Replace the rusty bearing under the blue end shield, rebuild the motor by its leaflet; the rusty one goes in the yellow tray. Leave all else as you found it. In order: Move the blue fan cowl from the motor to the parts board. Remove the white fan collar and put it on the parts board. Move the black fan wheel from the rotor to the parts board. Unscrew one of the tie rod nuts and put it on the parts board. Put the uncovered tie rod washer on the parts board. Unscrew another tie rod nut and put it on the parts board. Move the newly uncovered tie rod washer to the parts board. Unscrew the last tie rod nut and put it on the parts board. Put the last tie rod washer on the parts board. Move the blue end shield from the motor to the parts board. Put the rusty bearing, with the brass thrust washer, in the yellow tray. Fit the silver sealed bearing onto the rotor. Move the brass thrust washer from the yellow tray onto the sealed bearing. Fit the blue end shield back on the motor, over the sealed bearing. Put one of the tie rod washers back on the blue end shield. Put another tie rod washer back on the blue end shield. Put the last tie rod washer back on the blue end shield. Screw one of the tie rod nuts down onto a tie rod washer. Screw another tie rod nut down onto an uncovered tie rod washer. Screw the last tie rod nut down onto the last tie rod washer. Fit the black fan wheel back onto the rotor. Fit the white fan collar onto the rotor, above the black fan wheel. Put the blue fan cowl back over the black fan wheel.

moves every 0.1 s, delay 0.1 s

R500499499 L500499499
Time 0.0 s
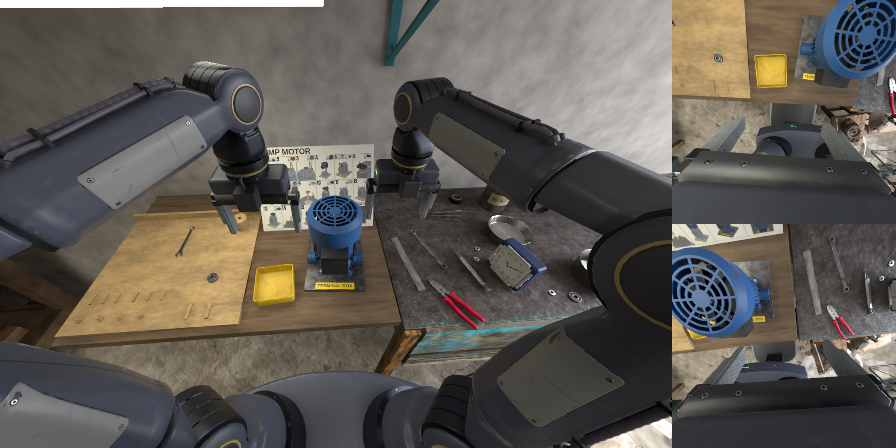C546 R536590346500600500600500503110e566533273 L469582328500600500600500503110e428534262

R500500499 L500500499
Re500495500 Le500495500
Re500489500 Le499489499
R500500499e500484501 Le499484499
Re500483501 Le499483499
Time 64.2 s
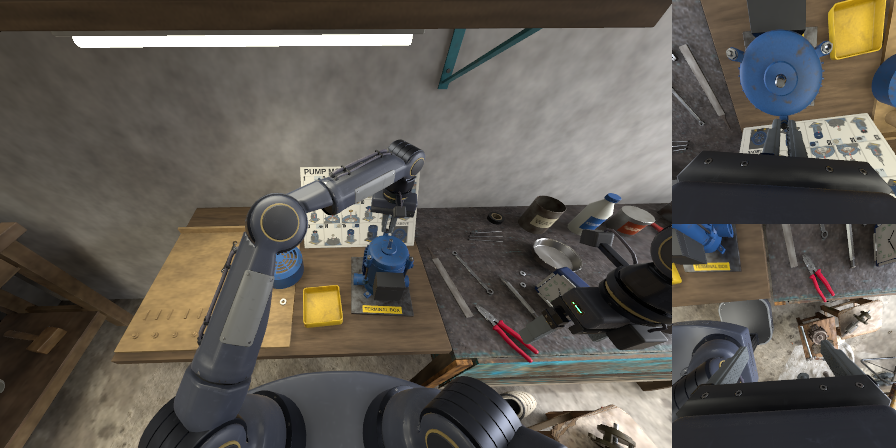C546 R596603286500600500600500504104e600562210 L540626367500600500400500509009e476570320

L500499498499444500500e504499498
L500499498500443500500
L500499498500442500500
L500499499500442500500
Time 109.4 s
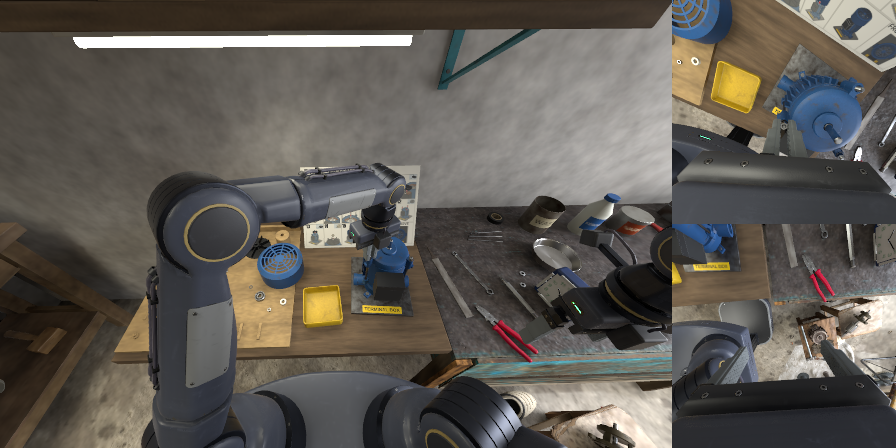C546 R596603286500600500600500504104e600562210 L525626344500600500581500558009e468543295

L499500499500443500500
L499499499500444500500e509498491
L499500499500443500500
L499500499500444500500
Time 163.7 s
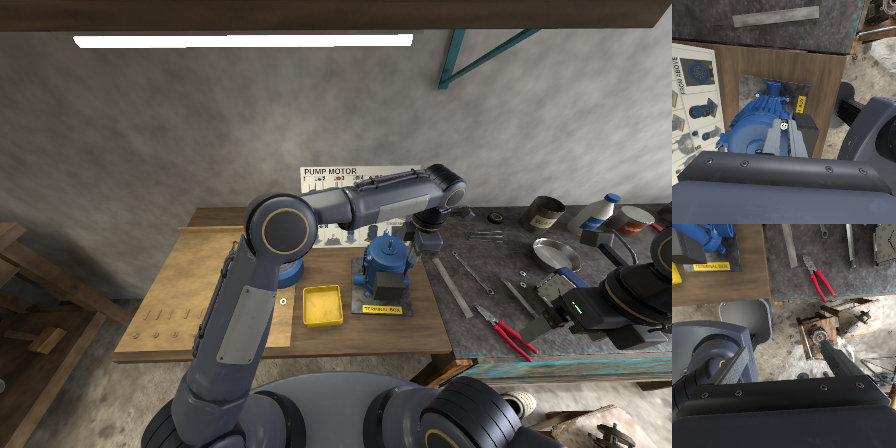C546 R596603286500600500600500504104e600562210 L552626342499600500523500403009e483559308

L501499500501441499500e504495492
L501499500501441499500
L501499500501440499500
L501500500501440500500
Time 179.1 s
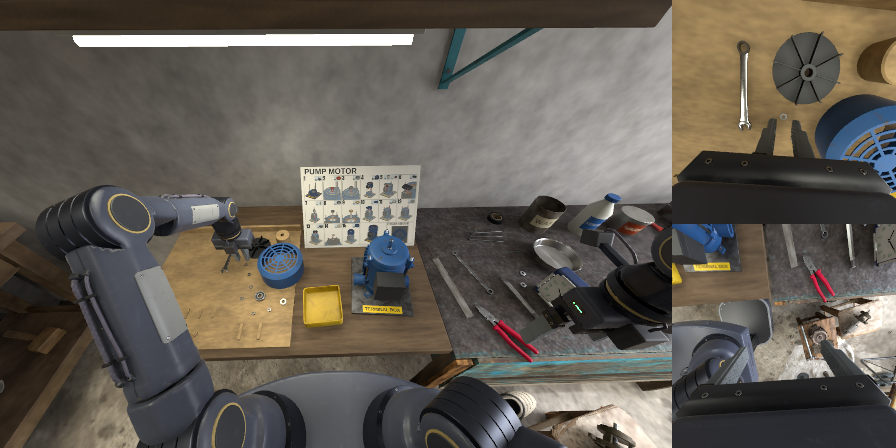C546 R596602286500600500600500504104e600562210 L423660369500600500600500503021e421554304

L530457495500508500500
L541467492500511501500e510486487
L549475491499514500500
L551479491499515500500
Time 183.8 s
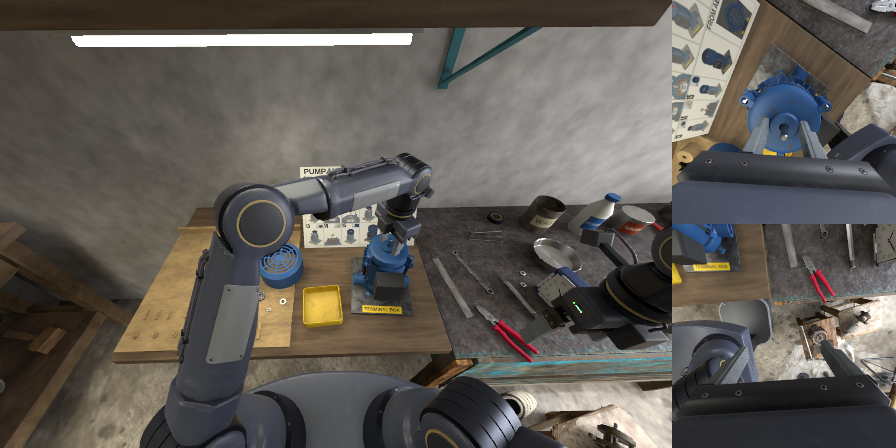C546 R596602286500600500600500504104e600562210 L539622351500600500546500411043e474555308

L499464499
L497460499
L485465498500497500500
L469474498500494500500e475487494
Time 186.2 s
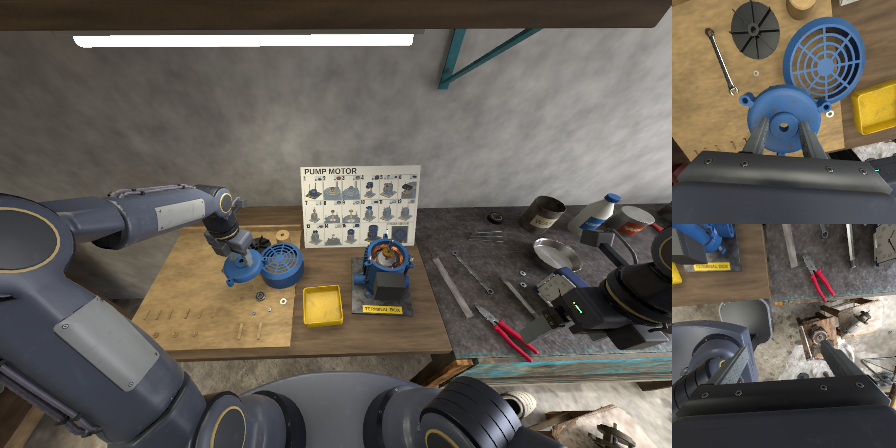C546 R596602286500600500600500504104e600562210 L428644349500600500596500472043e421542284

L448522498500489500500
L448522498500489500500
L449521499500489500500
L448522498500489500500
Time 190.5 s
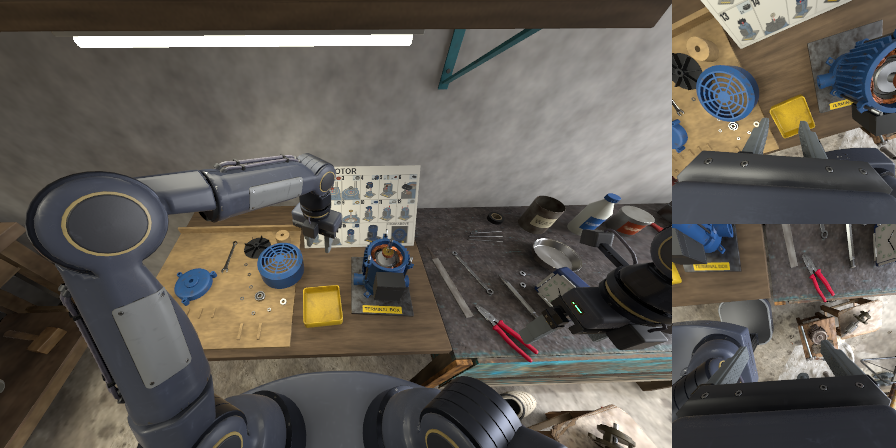C546 R596603286500600500600500504104e600562210 L496623350500600500591500458043e445542295

L554480500500506500500
L555480500500506500500
L553483500500507500500
L554487500500507499500
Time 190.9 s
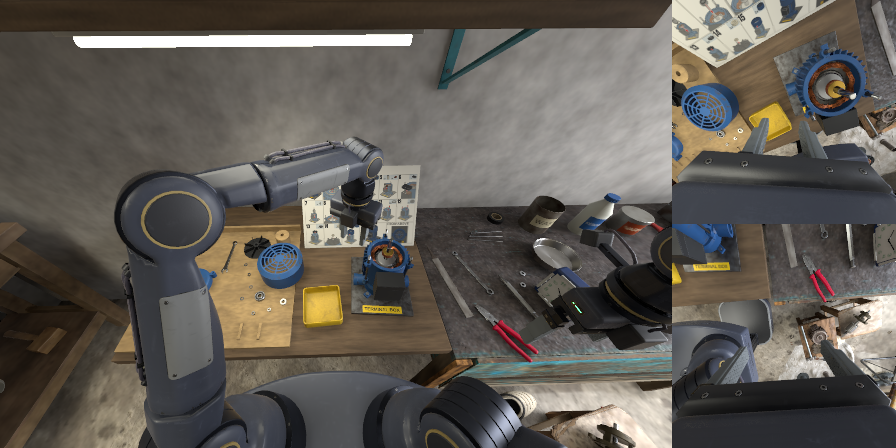C546 R596603286500600500600500504104e600562210 L519615351499600499587500450043e460545301

L553493500501506499500
L543505499501505499500
L531516499500504500500
L514525500500502500500
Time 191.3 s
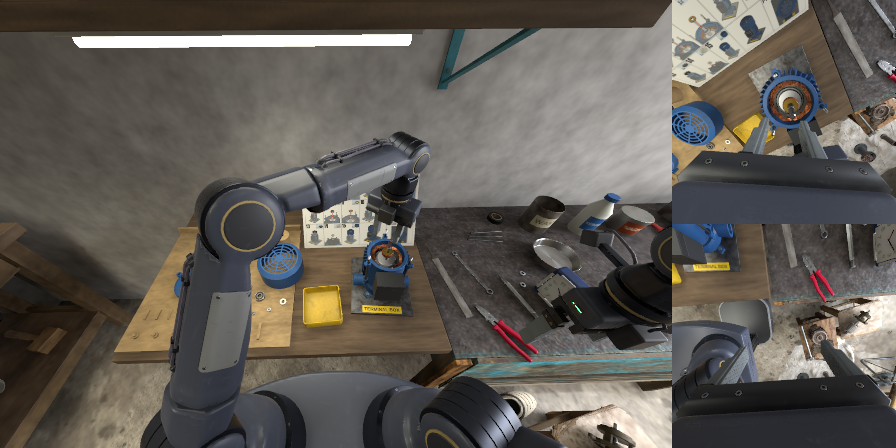C546 R596603286500600500600500504104e600562210 L537616351500600499583500444043e474552305

L504530500
L498531499
L498528499
L499521499
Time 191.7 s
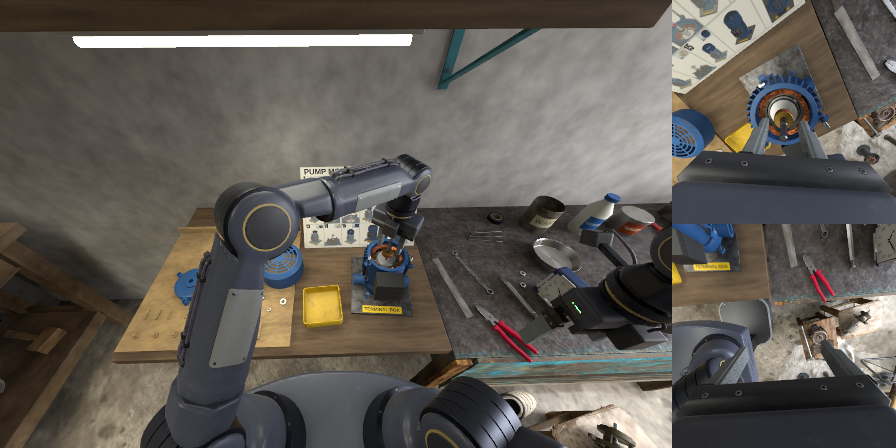C546 R596603286500600500600500504104e600562210 L539629351500600500582500443043e476555307

L499513499
L499505499
hold
hold
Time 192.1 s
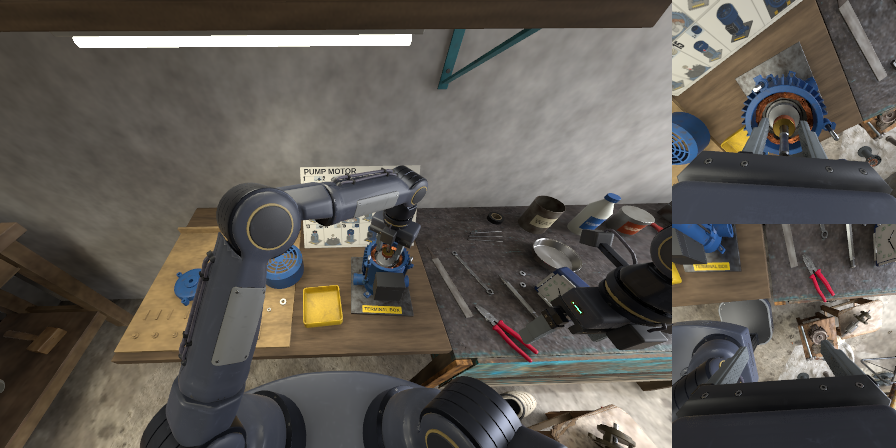C546 R596603286500600500600500504104e600562210 L539632351500600500582500443043e476555308

L499499499500500500460
L499499499500500500460
L499499499500500500460
hold
L499499499500500500467
hold
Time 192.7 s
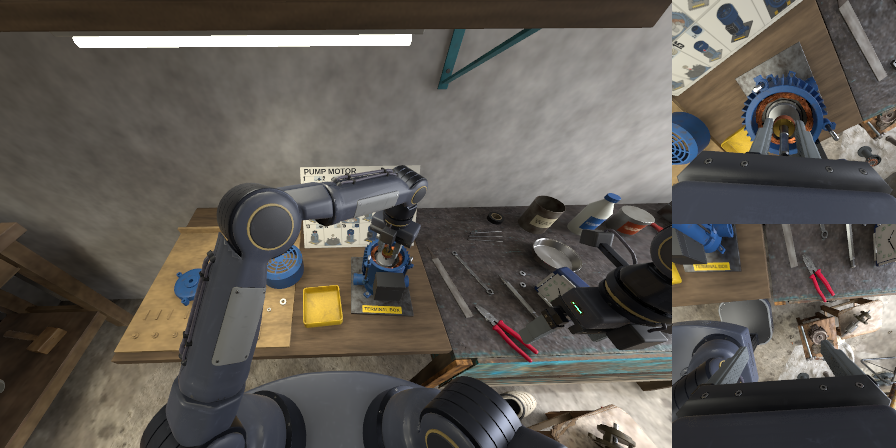C546 R596603286500600500600500504104e600562210 L539632351500600500582500443031e476555308

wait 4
L499492499
L499485499
L499481499
L499480499
L499476499
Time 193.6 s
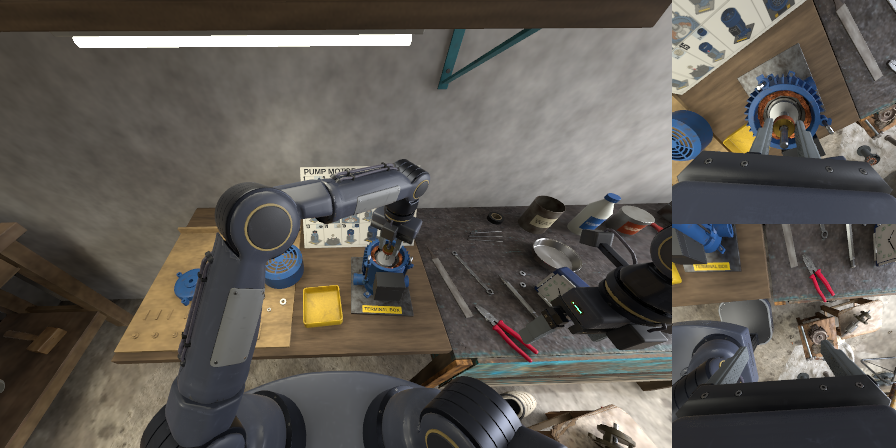C546 R596603286500600500600500504104e600562210 L539627351500600500582500443031e476554307

L499472499
L499469499
L496468497e495495496
L479478490500497500500e479486492
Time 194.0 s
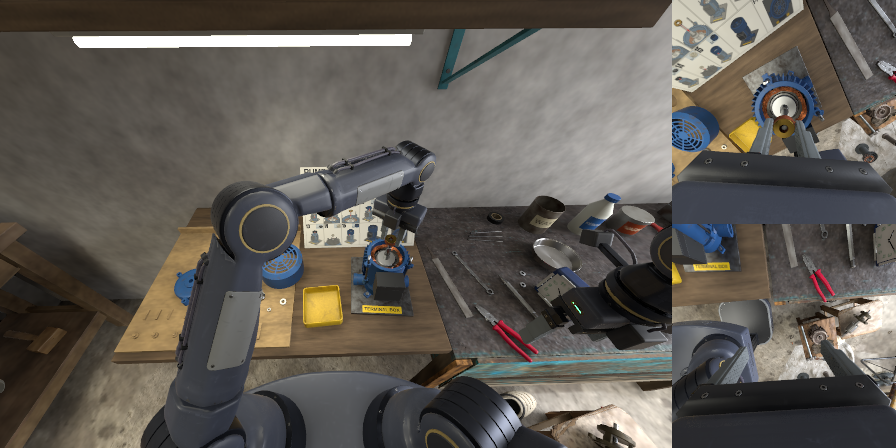C546 R596603286500600500600500504104e600562210 L539615351500600500582500443031e475552305

L460491484500494500500e462478485
L451507480500493500500
L451519479500492500500
L455529480500492500500
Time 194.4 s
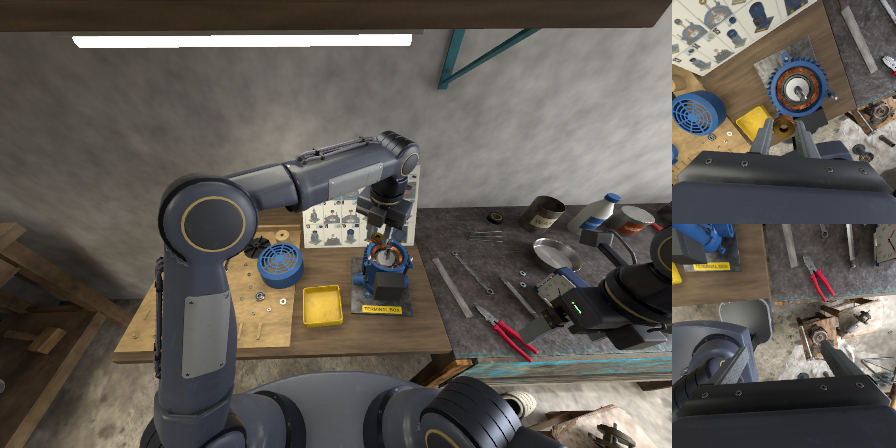C546 R596602286500600500600500504104e600562210 L523614345500600500587500450031e459543298

L458533481500492500500
L459535482499492500500
L458537482499492500500
L460539484500493500500
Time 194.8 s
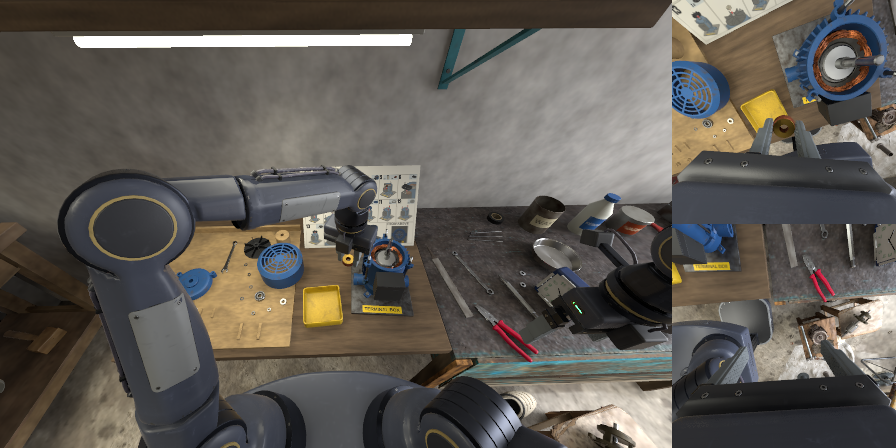C546 R596602286500600500600500504104e600562210 L506628337500600500592500460031e448540292

L464542485500493500500
L473546488500495500500
L481551492500497500500
L490550496
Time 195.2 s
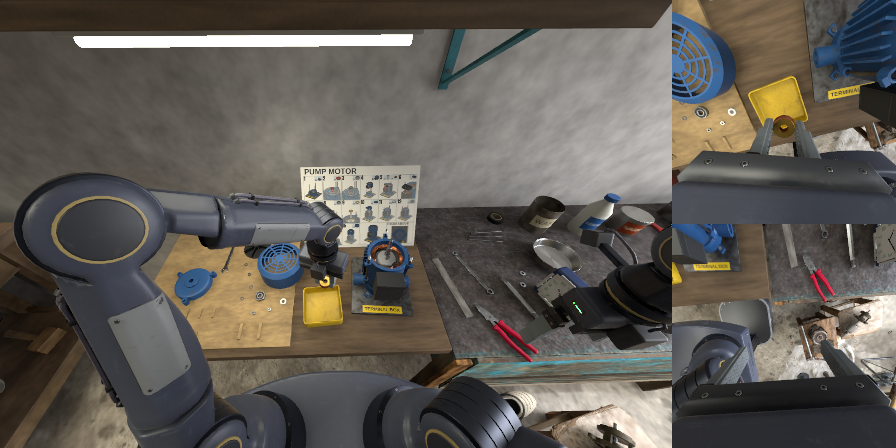C546 R596602286500600500600500504104e600562210 L493647332500600500595500468031e446541294

L497544498
L500533499
L499522499
L499511499
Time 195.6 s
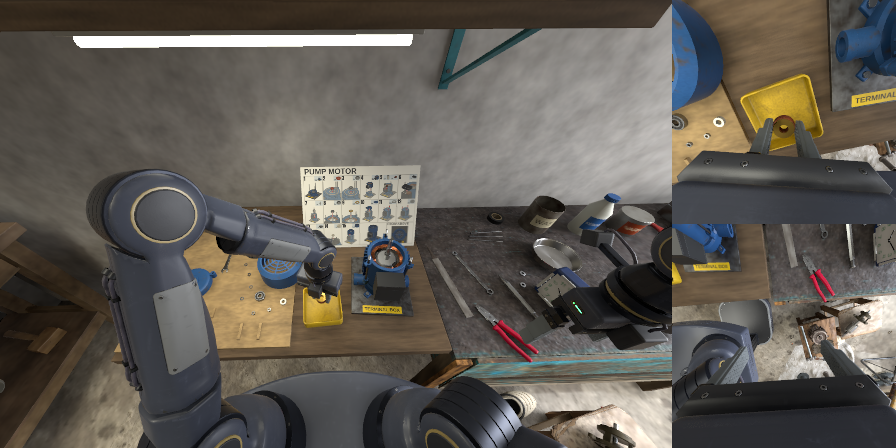C546 R596602286500600500600500504104e600562210 L492664331500600500595500469031e451546302

hold
hold
hold
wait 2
L500499500
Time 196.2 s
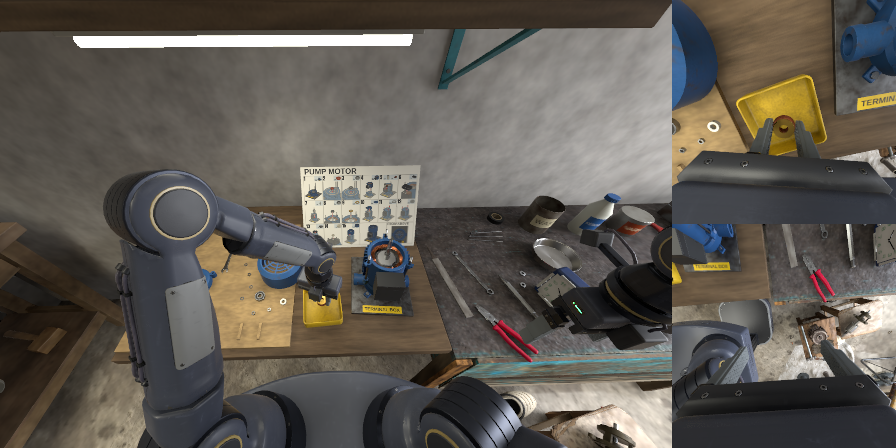C546 R596602286500600500600500504104e600562210 L492665331500600500595500469031e451546303

hold
hold
hold
L499509499
L499519499
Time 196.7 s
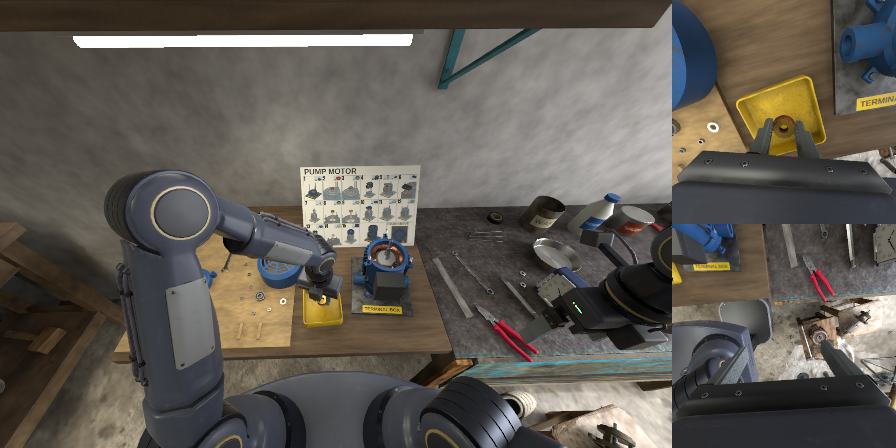C546 R596602286500600500600500504104e600562210 L492666332500600500595500469031e452547304

L499523499
L500519499
L499514499
L499509499
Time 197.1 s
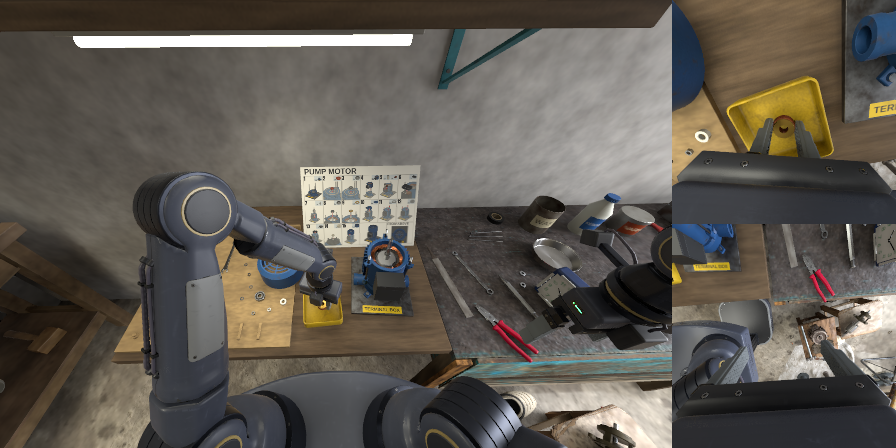C546 R596602286500600500600500504104e600562210 L492674331500600500595500469031e456551308

hold
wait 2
L499499499500500500510
hold
hold
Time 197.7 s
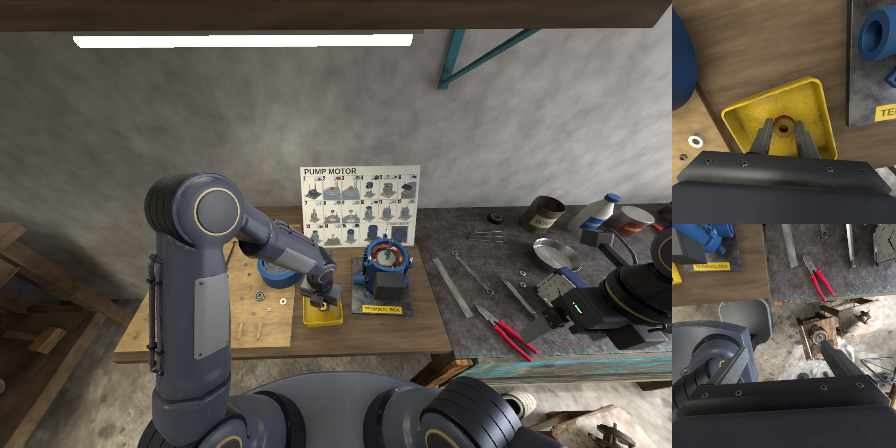C546 R596603286500600500600500504104e600562210 L492676331500600500595500469031e457551309

hold
L499498500
L499490500
L499480499500500500505
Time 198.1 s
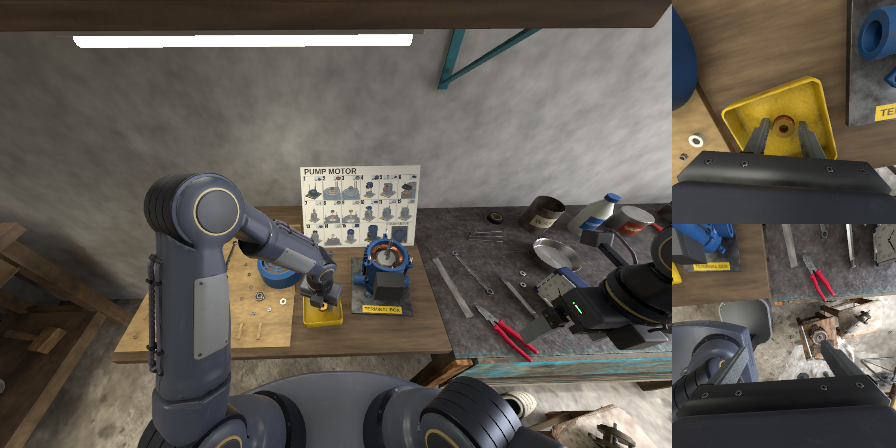C546 R596602286500600500600500504104e600562210 L492675331500600500595500469041e456550308

L499468499
L494464500500498500500
L477475503500495500500
L459492505500492500500
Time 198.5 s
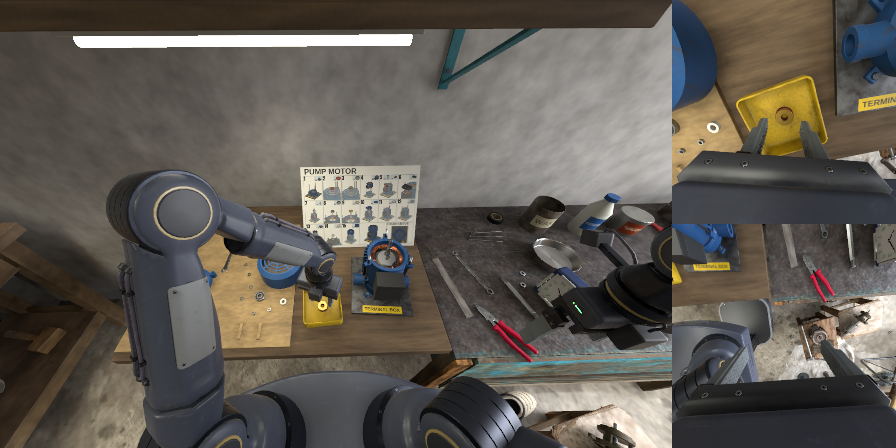C546 R596603286500600500600500504104e600562210 L490663332500600500596500470046e448544300

L449502506500490500500
L448503507500490500500
L449503507500490500500
L448503507500490500500e472501492
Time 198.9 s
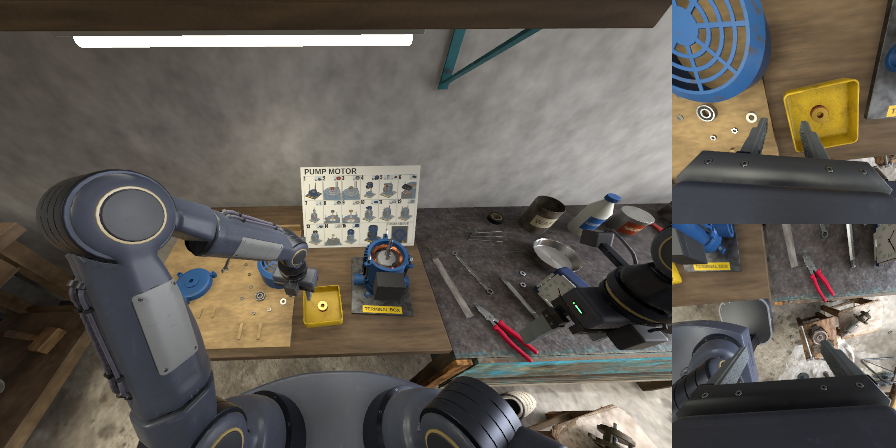C546 R596602286500600500600500504104e600562210 L471663335500600500599500484046e437543296

L449503506500490500500
L450503506500490500500
L455503506500491501500
L463505505500493501500
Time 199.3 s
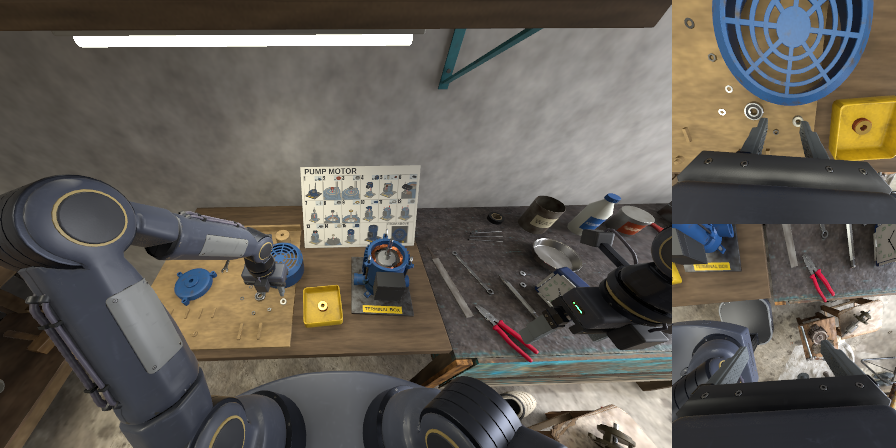C546 R596602286500600500600500504104e600562210 L450664337501600500600499498046e428544294

L478508503500496500500
L490511501500498500500
L498508499
hold
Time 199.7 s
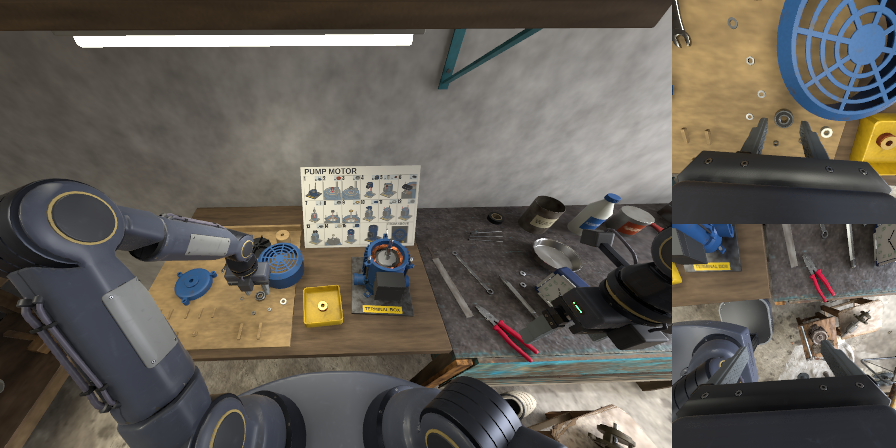C546 R596602286500600500600500504104e600562210 L442668338500600499600500503046e426546296

hold
hold
L500508499
L501516499501500500500
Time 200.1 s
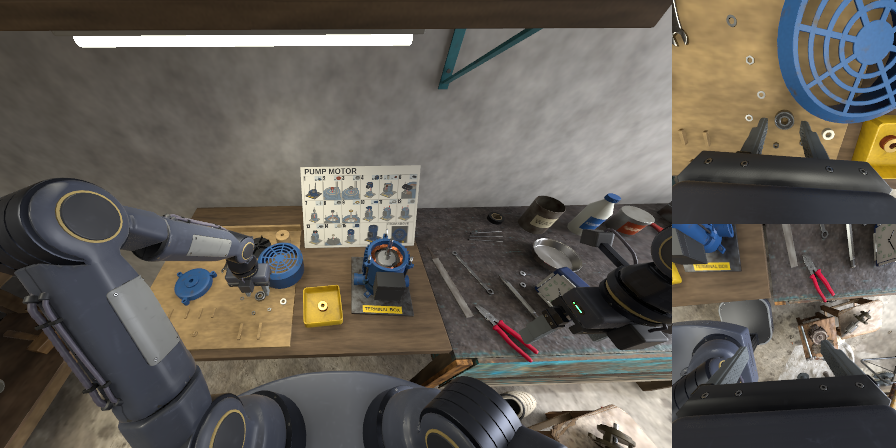C546 R596602286500600500600500504104e600562210 L442668338500600500600500503046e426547296

L501516499
L500510499
L500505499
hold
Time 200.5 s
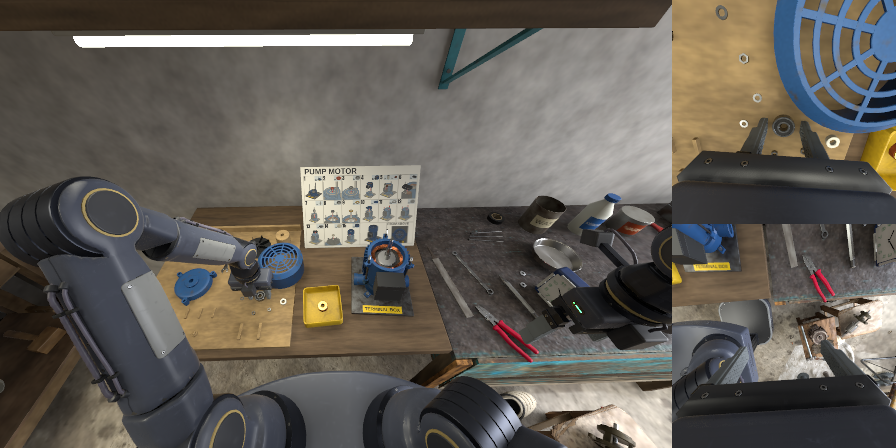C546 R596602286500600500600500504104e600562210 L442674338500600500600500503046e427549300

hold
L500501500500500500495
hold
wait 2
L500501500500500500495
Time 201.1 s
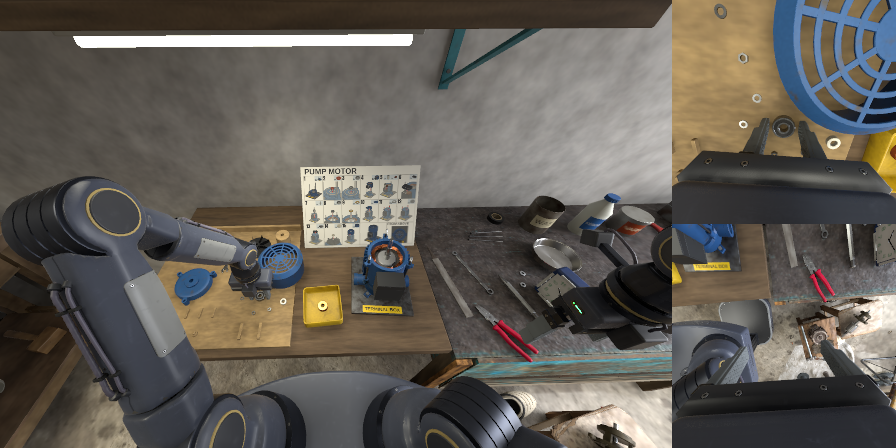C546 R596602286500600500600500504104e600562210 L442674338500600500600500503041e427549300

hold
L499501499500500500495
hold
L499501499500500500495
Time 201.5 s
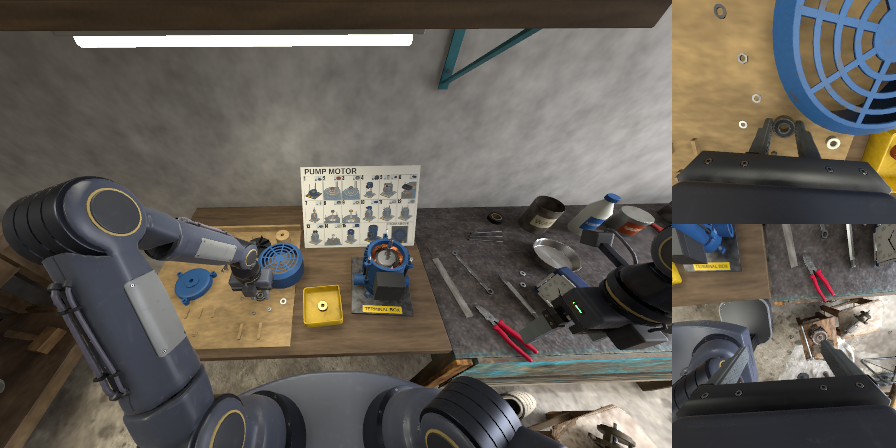C546 R596602286500600500600500504104e600562210 L442674338500600500600500503032e427549300

hold
L499501499500500500495
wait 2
L499491499500500500490
L500480499
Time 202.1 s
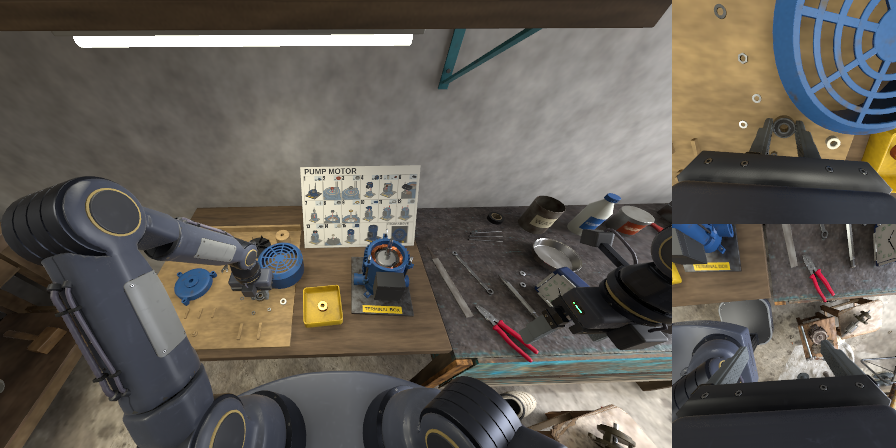C546 R596602286500600500600500504104e600562210 L442673338500600500600500503031e427548299

L502466500
L507457501500501500500
L520457502500504500500
L533463503500507500500
